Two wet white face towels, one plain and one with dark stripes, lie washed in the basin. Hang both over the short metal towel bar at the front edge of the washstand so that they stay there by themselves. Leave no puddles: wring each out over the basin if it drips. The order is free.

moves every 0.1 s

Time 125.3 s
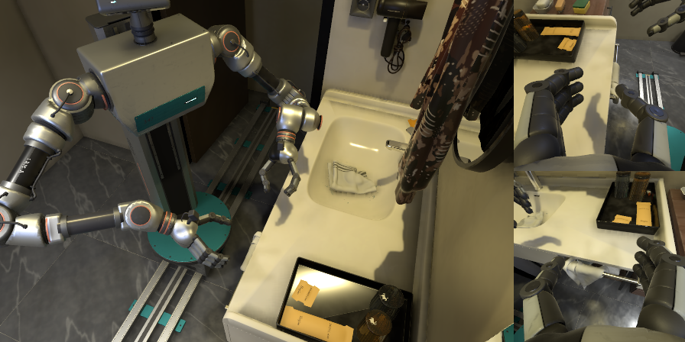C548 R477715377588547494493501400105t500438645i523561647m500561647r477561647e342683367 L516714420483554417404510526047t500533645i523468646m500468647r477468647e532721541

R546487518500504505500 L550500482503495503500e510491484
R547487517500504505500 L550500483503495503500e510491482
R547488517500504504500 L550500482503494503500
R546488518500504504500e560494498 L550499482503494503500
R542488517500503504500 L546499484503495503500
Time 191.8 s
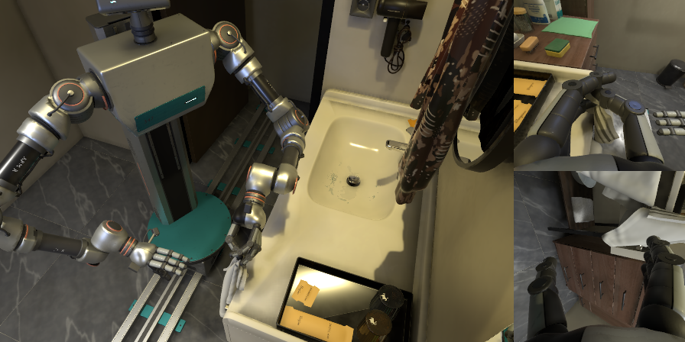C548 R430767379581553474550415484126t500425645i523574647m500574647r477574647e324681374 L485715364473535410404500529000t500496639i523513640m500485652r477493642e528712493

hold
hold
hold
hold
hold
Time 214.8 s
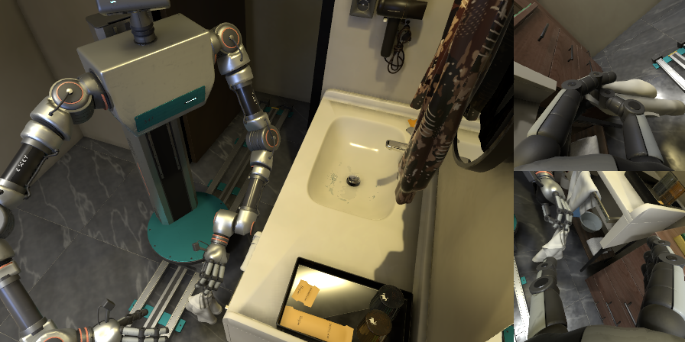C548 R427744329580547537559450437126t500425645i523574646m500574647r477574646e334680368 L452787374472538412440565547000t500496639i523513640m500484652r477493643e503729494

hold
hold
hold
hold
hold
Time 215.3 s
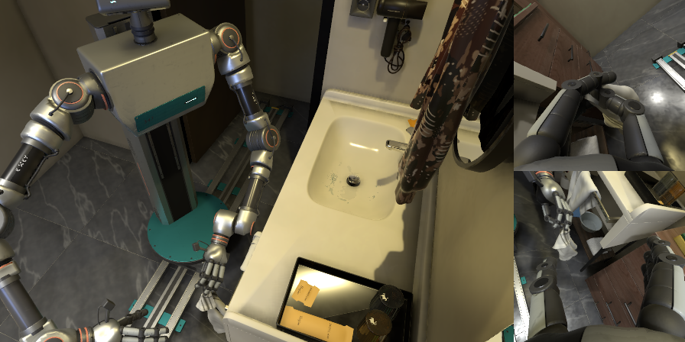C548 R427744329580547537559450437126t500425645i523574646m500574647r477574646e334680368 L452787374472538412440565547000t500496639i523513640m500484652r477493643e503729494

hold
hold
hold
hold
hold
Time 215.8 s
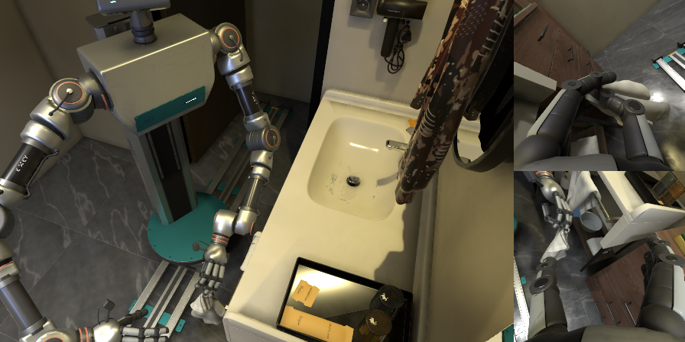C548 R427744329580547537559450437126t500425645i523574646m500574647r477574646e334680368 L452787374472538412440565547000t500496639i523513640m500484652r477493643e503729494

hold
hold
hold
hold
hold
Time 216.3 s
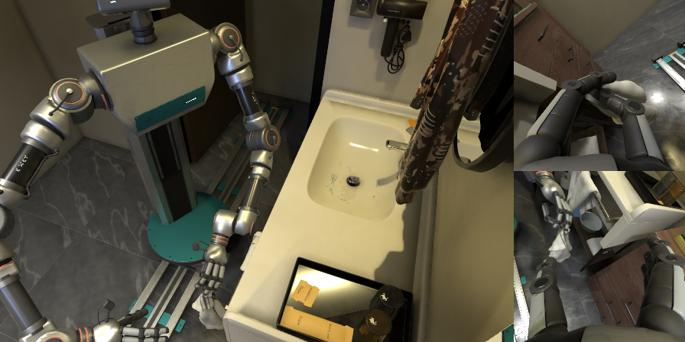C548 R427744329580547537559450437126t500425645i523574646m500574647r477574646e334680368 L452787374472538412440565547000t500496639i523513640m500484652r477493643e503729494

hold
hold
hold
hold
hold
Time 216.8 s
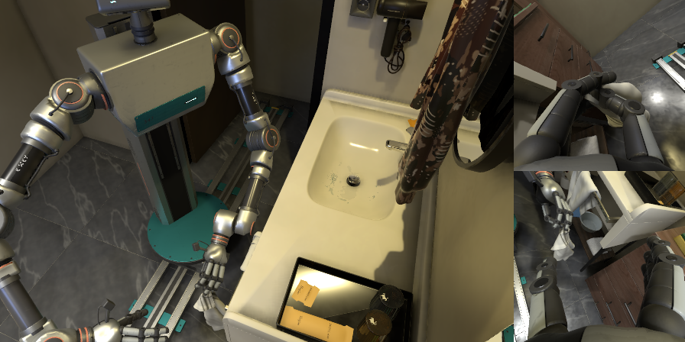C548 R427744329580547537559450437126t500425645i523574646m500574647r477574646e334680368 L452787374472538412440565547000t500496639i523513640m500484652r477493643e503729494

hold
hold
hold
hold
hold
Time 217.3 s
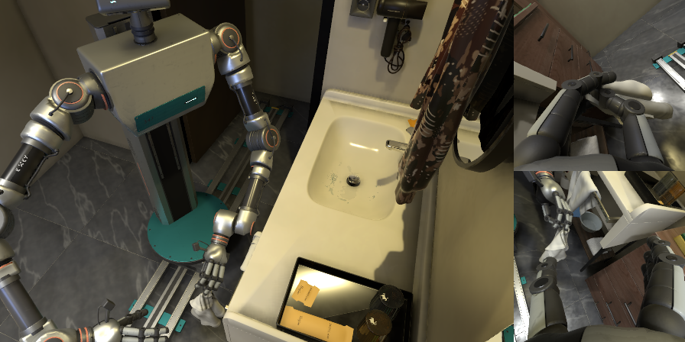C548 R427744329580547537559450437126t500425645i523574646m500574647r477574646e334680368 L452787374472538412440565547000t500496639i523513640m500484652r477493643e503729494

hold
hold
hold
hold
hold
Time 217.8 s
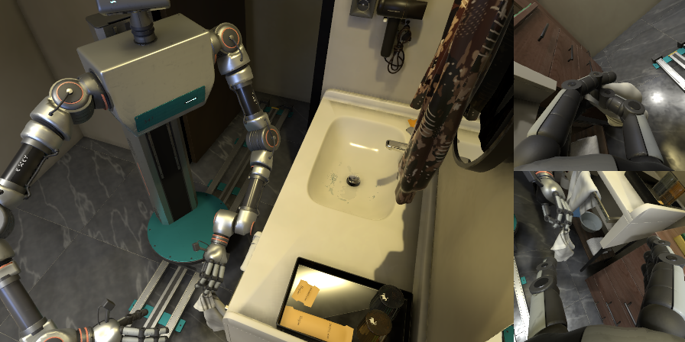C548 R427744329580547537559450437126t500425645i523574646m500574647r477574646e334680368 L452787374472538412440565547000t500496639i523513640m500484652r477493643e503729494

hold
hold
hold
hold
hold
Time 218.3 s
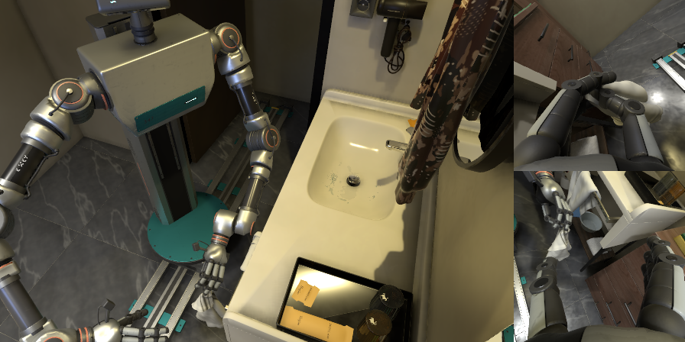C548 R427744329580547537559450437126t500425645i523574646m500574647r477574646e334680368 L452787374472538412440565547000t500496639i523513640m500484652r477493643e503729494

hold
hold
hold
hold
hold
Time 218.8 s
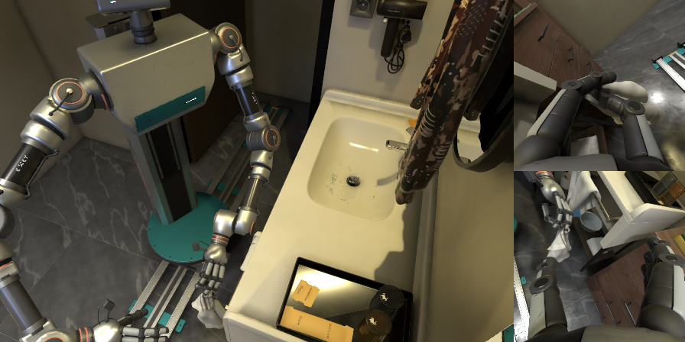C548 R427744329580547537559450437126t500425645i523574646m500574647r477574646e334680368 L452787374472538412440565547000t500496639i523513640m500484652r477493643e503729494

hold
hold
hold
hold
hold
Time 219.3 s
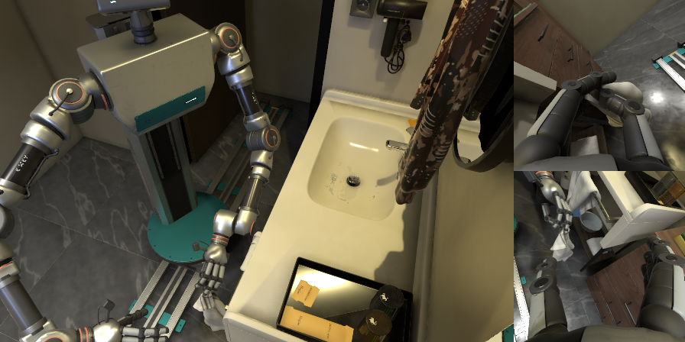C548 R427744329580547537559450437126t500425645i523574646m500574647r477574646e334680368 L452787374472538412440565547000t500496639i523513640m500484652r477493643e503729494

hold
hold
hold
hold
hold
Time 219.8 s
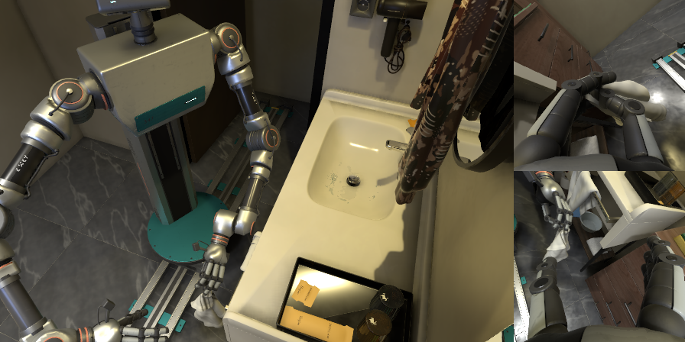C548 R427744329580547537559450437126t500425645i523574646m500574647r477574646e334680368 L452787374472538412440565547000t500496639i523513640m500484652r477493643e503729494

hold
hold
hold
hold
hold
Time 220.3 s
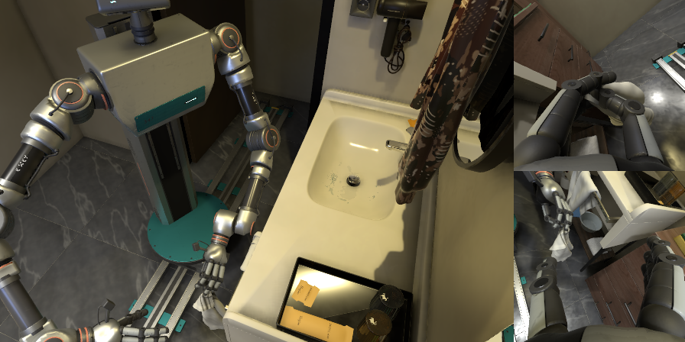C548 R427744329580547537559450437126t500425645i523574646m500574647r477574646e334680368 L452787374472538412440565547000t500496639i523513640m500484652r477493643e503729494

hold
hold
hold
hold
hold
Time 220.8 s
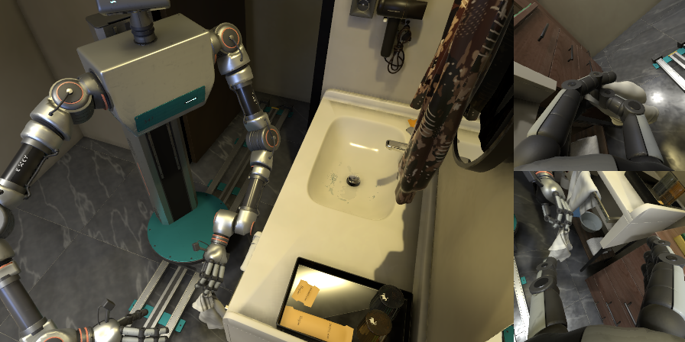C548 R427744329580547537559450437126t500425645i523574646m500574647r477574646e334680368 L452787374472538412440565547000t500496639i523513640m500484652r477493643e503729494

hold
hold
hold
hold
hold
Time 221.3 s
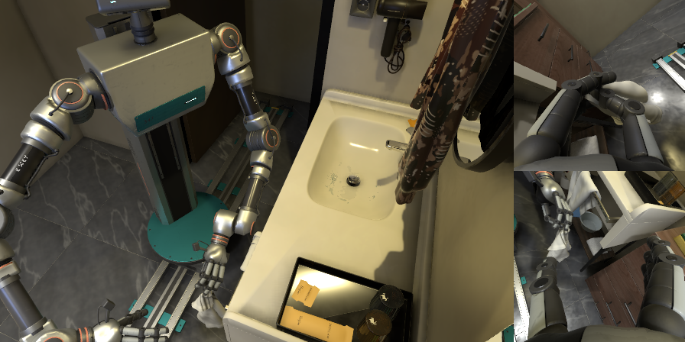C548 R427744329580547537559450437126t500425645i523574646m500574647r477574646e334680368 L452787374472538412440565547000t500496639i523513640m500484652r477493643e503729494

hold
hold
hold
hold
hold
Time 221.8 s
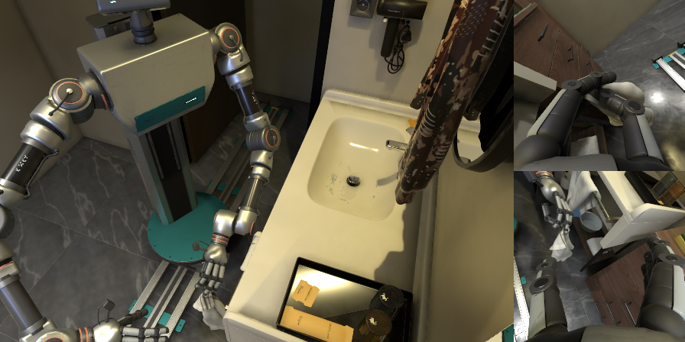C548 R427744329580547537559450437126t500425645i523574646m500574647r477574646e334680368 L452787374472538412440565547000t500496639i523513640m500484652r477493643e503729494

hold
hold
hold
hold
hold
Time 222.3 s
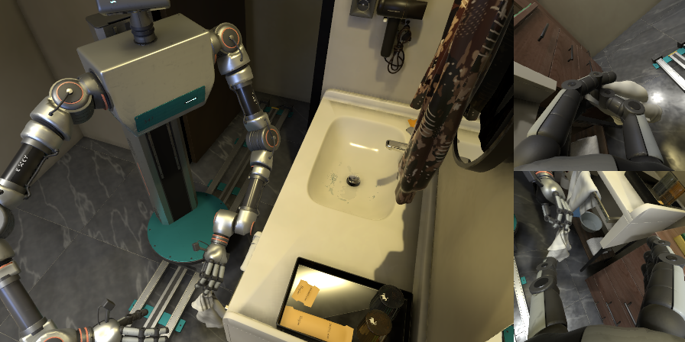C548 R427744329580547537559450437126t500425645i523574646m500574647r477574646e334680368 L452787374472538412440565547000t500496639i523513640m500484652r477493643e503729494

hold
hold
hold
hold
hold
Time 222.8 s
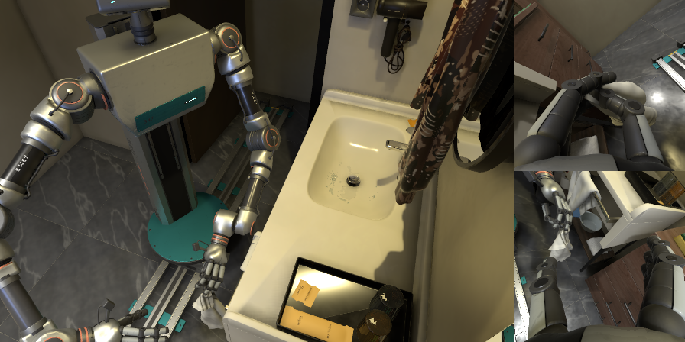C548 R427744329580547537559450437126t500425645i523574646m500574647r477574646e334680368 L452787374472538412440565547000t500496639i523513640m500484652r477493643e503729494

hold
hold
hold
hold
hold
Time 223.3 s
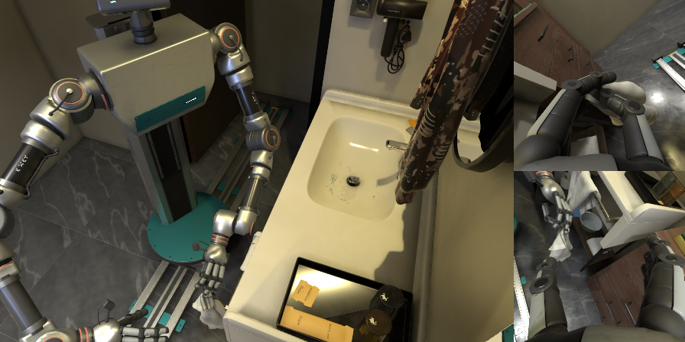C548 R427744329580547537559450437126t500425645i523574646m500574647r477574646e334680368 L452787374472538412440565547000t500496639i523513640m500484652r477493643e503729494

hold
hold
L500494500500500501500
L499488501501500503500
L497482501502500505500
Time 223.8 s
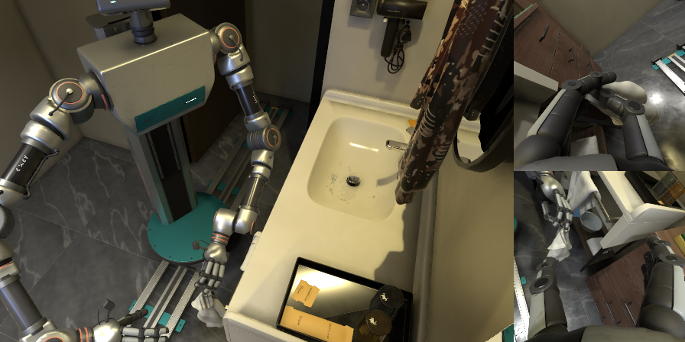C548 R427744329580547537559450437126t500425645i523574646m500574647r477574646e334680368 L452785375471538412439563548000t500496639i523513640m500484652r477493643e504729494

L497476501502500506500
L497469501502499508500
L497463501503498510500
L498456501504498512500
L500451501503498513500
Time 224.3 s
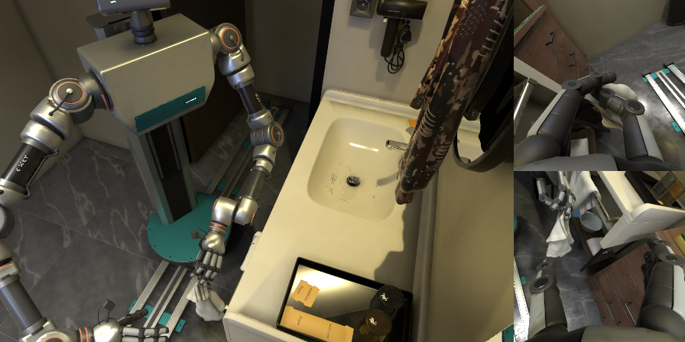C548 R427744329580547537559449437126t500425645i523574646m500574647r477574646e334680368 L451766375467538414428549549000t500496639i523513640m500484652r477493643e507730499

L502450500503497513500
L503450499504496512500
L506450498503495512500
R500500501499500500500 L509451497503494512500e490505500
R501502507493498500500 L512455496503493511500e490504497
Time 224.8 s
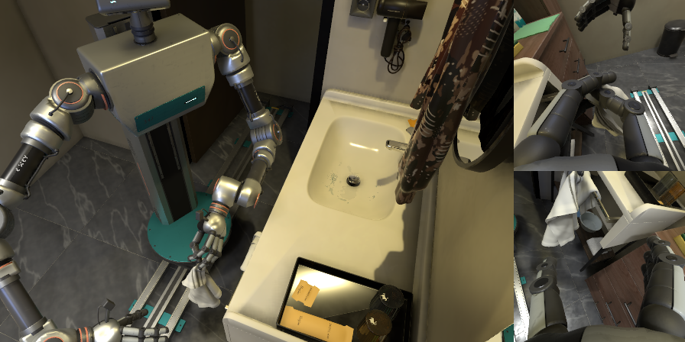C548 R427744329580547536559449437126t500425645i523574646m500574647r477574646e334680368 L454738375465536413415527545000t500496639i523513640m500484652r477493643e505732501

R502503513487496500500 L515459495502493510500e494500494
R502503516484496500500 L518463494502493510500
R501503516484496500500 L521469494503493510500
R501503516484496500500 L524475492502494508500
R502504517485496500500 L526480491502495507500
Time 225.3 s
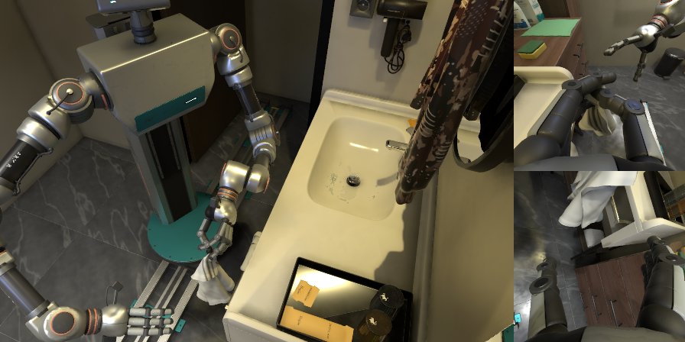C548 R428746337578557527563434458126t500425645i523574646m500574647r477574646e326676371 L464720371470534411407509535000t500496639i523513640m500484652r477493643e505730497

R501505519485497501500 L527487490502496506500
R501506521485499502500 L528492490501496504500
R501508524485500502500 L527495491500497503500e506495496
R501510526485502502500 L523497492500498502500
R501512529486504503500 L519500493
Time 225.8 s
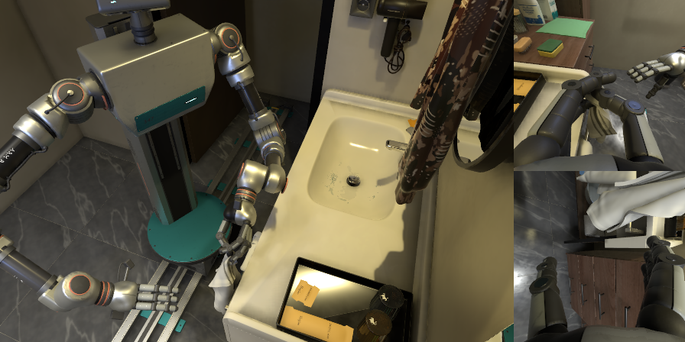C548 R429751349575565510566427480126t500425645i523574646m500574647r477574646e318673375 L479715366472534410404501529000t500495638i523513640m500484652r477493643e509727494

R501514532487506504500 L515500494500499500500
R502514532488507502500 L511500496
R504513531489507500500 L508501497
R505515530492507498500e517497489 L504500498
R506519530494508495500e511517497 L502500499
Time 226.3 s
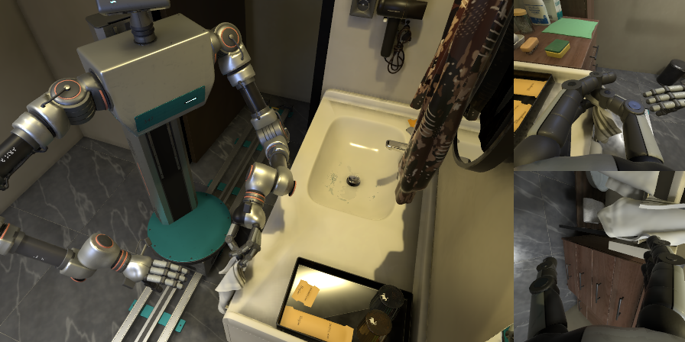C548 R431758366574566487565425487126t500425645i523574646m500574647r477574646e321669372 L485715364473534410404500529000t500495638i523513640m500484652r477493643e512725494

R507524532495509491500e512531501
R510522531497509488500e515535502
R508515523499506490500
R503507510
hold
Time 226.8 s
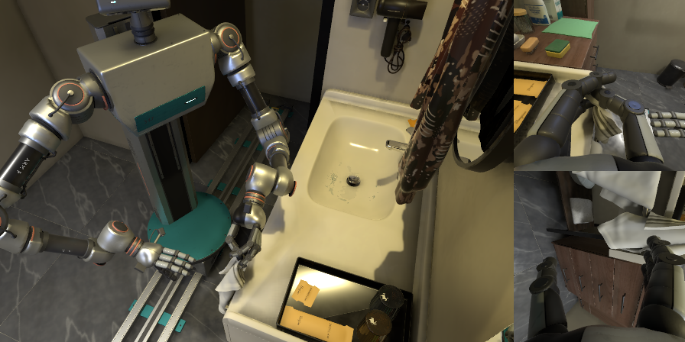C548 R435767379581553474551415484126t500424645i523574646m500574647r477574646e327683373 L485716364473534410404501529000t500495638i523513640m500484652r477493643e512725493

hold
hold
hold
hold
hold
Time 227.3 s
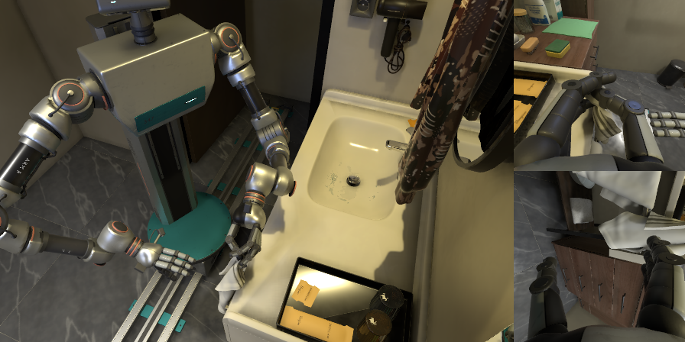C548 R434767379581553474551415484126t500424645i523574646m500574647r477574646e327683373 L485715364473534410404501529000t500495638i523513640m500484652r477493643e512725493

hold
hold
hold
hold
hold
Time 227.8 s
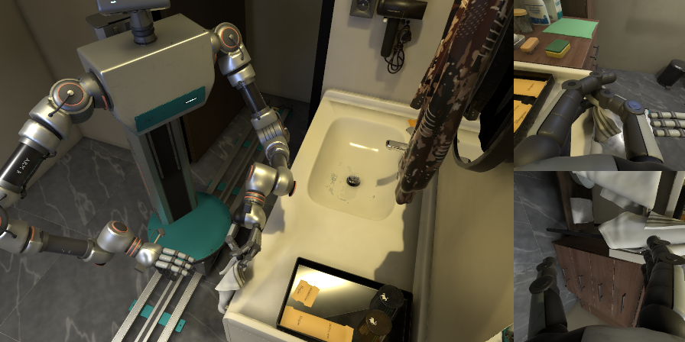C548 R434767379581553474551415484126t500424645i523574646m500574647r477574646e327683373 L484715364473534410404501529000t500495638i523513640m500484652r477493643e512725493

hold
hold
hold
hold
hold
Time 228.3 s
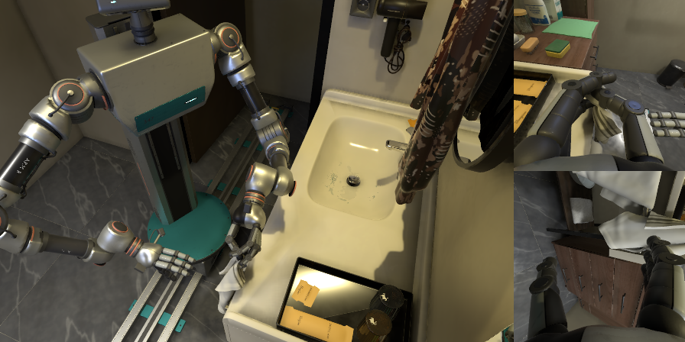C548 R434767379581553474551415484126t500424645i523574646m500574647r477574646e327683373 L484715364473534410404501529000t500495638i523513640m500484652r477493643e512725493

hold
hold
hold
hold
hold
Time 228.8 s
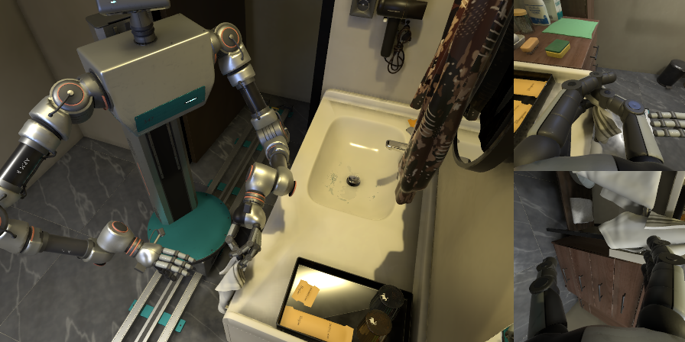C548 R434767379581553474551415484126t500424645i523574646m500574647r477574646e327683373 L484715364473534410404501529000t500495638i523513640m500484652r477493643e512725493

hold
hold
hold
hold
hold
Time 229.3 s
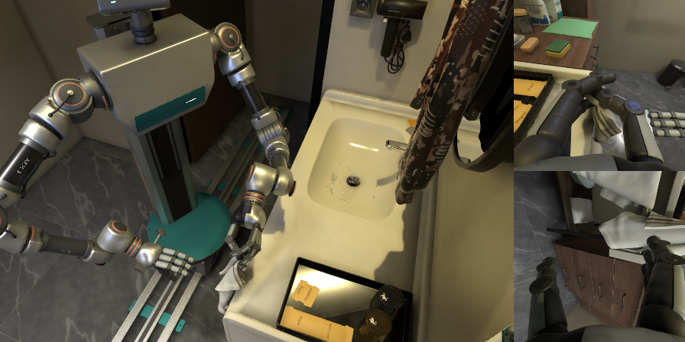C548 R434767379581553474551415484126t500424645i523574646m500574647r477574646e327683373 L484715364473534410404501529000t500495638i523513640m500484652r477493643e512725493

R517501493500500499500
R535502486499500498500
R542503485499500498500e532513491
R541503485499500498500e533510491 L501500500500500501500
R539502485499500498500e532510493
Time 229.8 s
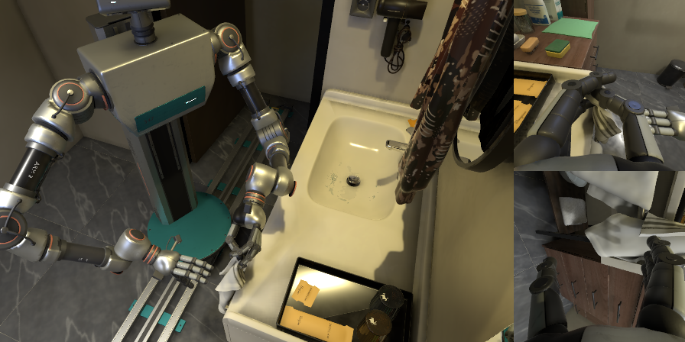C548 R451768372582550474548414485126t500424645i523574646m500574647r477574646e340688369 L485715364473534410404500529000t500495638i523513640m500484652r477493643e512725494

R538502485500500498500e531510495
R536503485e530509497
R533504487e528508498 L500501500
R530505489e525508499 L500504500
R528504489e525507499 L500506500
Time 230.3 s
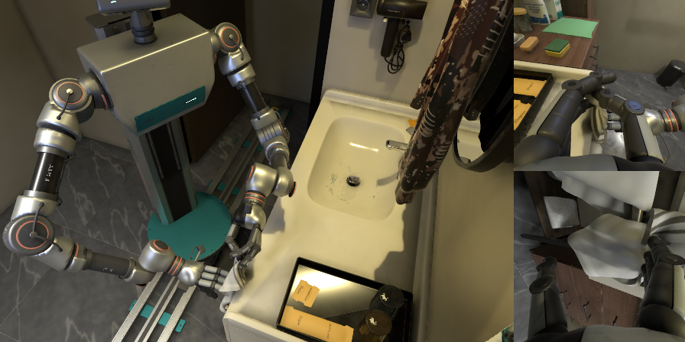C548 R471770364584549474546413485126t500424645i523575646m500574647r477574646e355693368 L485716364473534410404500529000t500495638i523513640m500484652r477493643e511725494

R527505489e525506500 L501507500
R527506489i500498501e525506501 L501507500
R528506488500501501500m500499500e526506502 L501506500500500500500
R528505488t500503500i500496501m500496500r500496501e526506502 L502504500r500501499
R520503491t500508500i500490501m500490501r500490501e520499499
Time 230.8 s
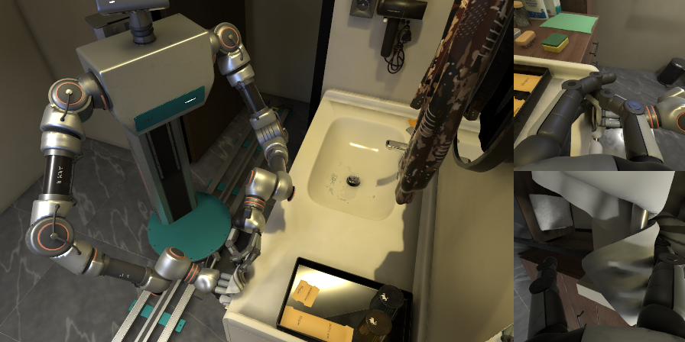C548 R483773360585546473544411486126t500425645i523574646m500574646r477576646e366698369 L484721363473535410404500529000t500496639i523513640m500484652r477493643e511726495

R512501494t500511499i500488500m500487500r500486501
Rt500510500i500489500m500489500r500488500
Rt500508499i500490499m500490499r500490499
Rt500507499i500489499m500490499r500489499
Ri500489500m500489500r500489500
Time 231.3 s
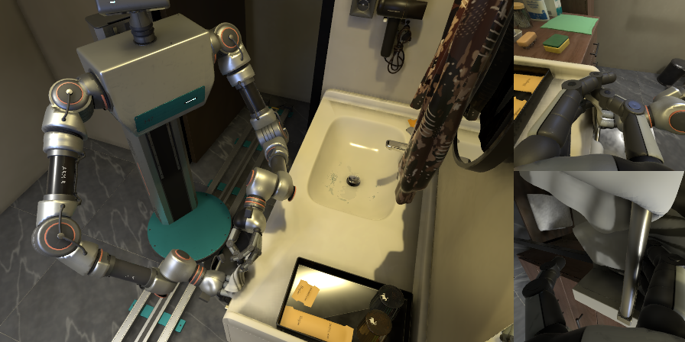C548 R485773358584547473545412485098t500439645i523556647m500555647r477555647e369697369 L485721364473534410404500529000t500495638i523513640m500484652r477493642e511726495

Rt500506500i500488500m500488500r500488500
Rt500508500i500488500m500488500r500488500
Rt500509500i500488500m500488500r500488500
Rt500510500i500488500m500488500r500488500
Rt500510500i500488500m500488500r500488500
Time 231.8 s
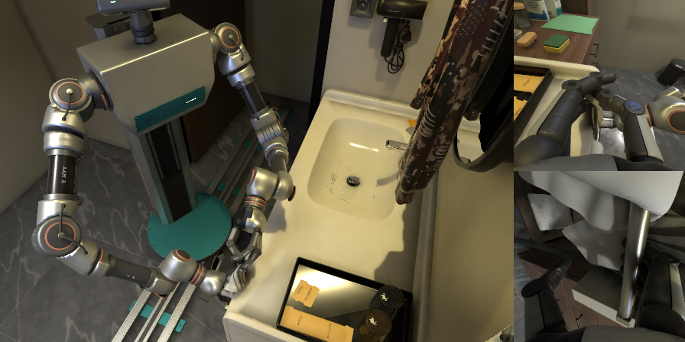C548 R486773358584548473546412485071t500449645i523538647m500538647r477538647e369697369 L485720364473534410404500529000t500495638i523513640m500484652r477493642e511726495

Rt500511500i500488500m500488500r500488500
Rt500511500i500488500m500488500r500488500
Rt500511500i500488500m500489500r500488500 L500500500
Rt500512500i500495500m500495500r500495500
Rt500512500i500495500m500496500r500495500
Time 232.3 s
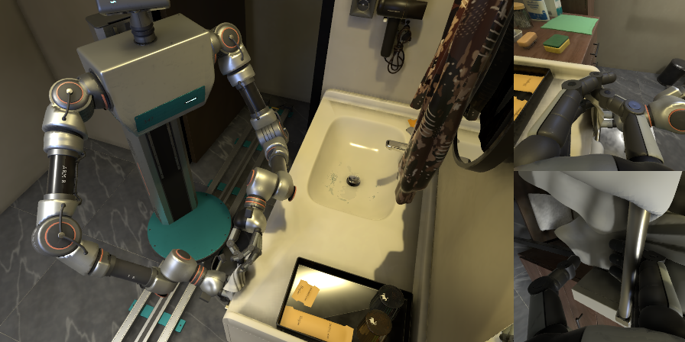C548 R486773358583548473546413485043t500462645i523522647m500522647r477522647e369697369 L485720364473534410404500529000t500495638i523513640m500484652r477493642e511726495

Rt500512500i500501500
Rt500512500i500501500m500499500r500498500
Rt500506498i500495499m500495499r500495499
Rt500514495i500487497m500488497r500489497
Rt500521490i500482495m500483495r500484495
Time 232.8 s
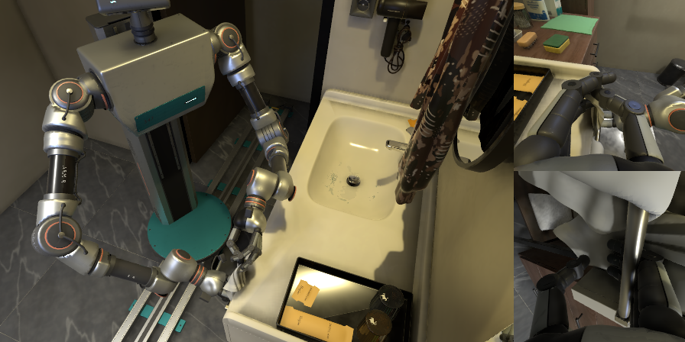C548 R486773358583549473546413485025t500477645i523520646m500519646r477518646e369696368 L485720364473534410404500529000t500495638i523513640m500484652r477493642e511726495

Rt500517493i500487496m500487496r500488496
Rt500495503i500507502m500507502r500508502
R499504501i500513504m500513504r500514504
Rt500488506i500514504m500514504r500515504
Ri500508502m500509502r500509502
